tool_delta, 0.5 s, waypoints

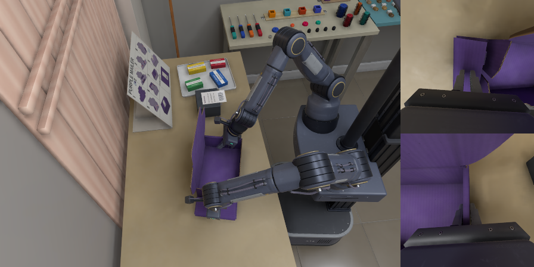R 30 1106 706, -45 89 2, 6 1 100, 13. L 1 1089 408, 2 98 20, 13 -20 97, 13. Base. Camera 1928, -4 82 57, 100 5 0

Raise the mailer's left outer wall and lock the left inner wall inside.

R497501509499501499498 L500448506516500500499 B500500500
